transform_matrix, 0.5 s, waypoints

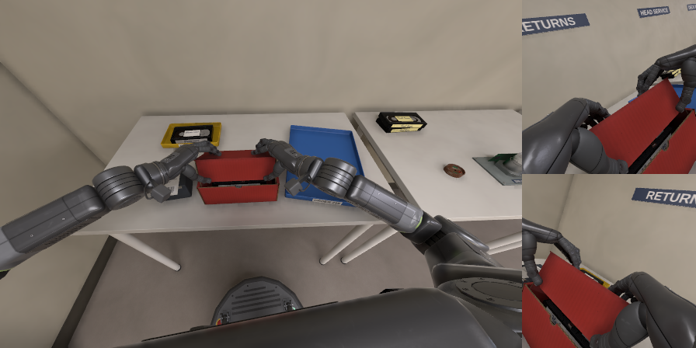R 431 -70 158, 36 49 -80, 81 27 53, 72, tips 16 6 125, 21 93 128, 4 94 125, -13 92 121, -28 93 108. L 445 81 159, 26 -55 -80, -74 42 -53, 70, tips 16 -6 126, 21 -91 126, 4 -93 125, -13 -91 122, -28 -91 108. Base. Head -9 49. Camera 79 -12 551, 62 -10 -77, -15 -99 0
right matrix: -0.469 0.808 0.356 0.431 0.831 0.267 0.488 -0.070 0.299 0.525 -0.797 0.158; gripper: 0.072; thumb: 0.016 0.006 0.125; index: 0.021 0.093 0.128; middle: 0.004 0.094 0.125; ring: -0.013 0.092 0.121; little: -0.028 0.093 0.108
left matrix: -0.619 -0.740 0.263 0.445 -0.728 0.415 -0.545 0.081 0.294 -0.529 -0.796 0.159; gripper: 0.070; thumb: 0.016 -0.006 0.126; index: 0.021 -0.091 0.126; middle: 0.004 -0.093 0.125; ring: -0.013 -0.091 0.122; little: -0.028 -0.091 0.108
base: 0.000 0.000 0.000
head: -0.154 0.862

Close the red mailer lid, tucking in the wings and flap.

right matrix: -0.419 0.853 0.312 0.419 0.847 0.243 0.473 -0.070 0.328 0.462 -0.824 0.145; gripper: 0.070; thumb: 0.015 0.007 0.125; index: 0.021 0.096 0.127; middle: 0.004 0.093 0.125; little: -0.028 0.095 0.108
left matrix: -0.572 -0.793 0.212 0.433 -0.751 0.402 -0.523 0.083 0.329 -0.458 -0.825 0.146; gripper: 0.067; thumb: 0.015 -0.008 0.126; index: 0.021 -0.090 0.126; middle: 0.004 -0.092 0.125; little: -0.028 -0.090 0.109
